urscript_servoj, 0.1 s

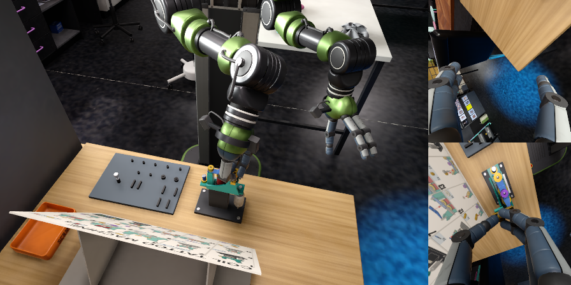R joints -41 32 67 -32 -81 -118, 569 136 1044, -5 2 -100, -93 35 6, 0, tips 0 -10 144, 12 7 146, -12 8 146. L joints 29 -16 118 0 -97 0, 413 404 1008, 61 33 -72, -63 -34 -69, 126, tips 0 75 145, 12 -74 147, -12 -74 147. Torso joints 816. Base. Camera 952 165 1533, -68 -13 -72, -20 98 1
servoj([-0.7142, 0.5500, 1.1711, -0.5611, -1.4068, -2.0592]) # right
rq_move(255) # right
set_thumb([0.000, -0.010, 0.144]) # right
set_index([0.012, 0.007, 0.146]) # right
set_middle([-0.012, 0.008, 0.146]) # right
servoj([0.5031, -0.2867, 2.0578, -0.0018, -1.6988, -0.0043]) # left
rq_move(0) # left
set_thumb([0.000, 0.075, 0.145]) # left
set_index([0.012, -0.074, 0.147]) # left
set_middle([-0.012, -0.074, 0.147]) # left
set_torso([0.816])
set_base([0.000, 0.000, 0.0000])

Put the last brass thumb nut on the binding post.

servoj([-0.7289, 0.6715, 0.9584, -0.6483, -1.7104, -1.4780]) # right
set_thumb([0.000, 0.000, 0.140]) # right
set_index([0.012, -0.002, 0.143]) # right
set_middle([-0.012, 0.001, 0.143]) # right
servoj([0.5038, -0.2871, 2.0588, -0.0014, -1.6994, -0.0051]) # left
